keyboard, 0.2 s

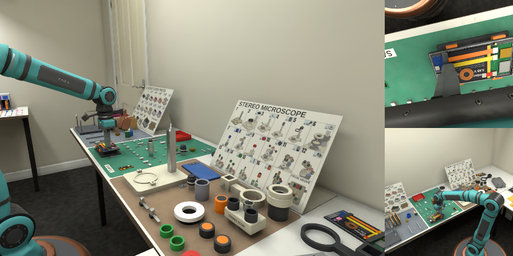R -390 347 1072, -1 100 0, -58 0 82, 0. Base. Camera 1182, 0 24 97, 100 0 0

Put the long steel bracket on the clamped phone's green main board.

> d31 f1 w36 q4
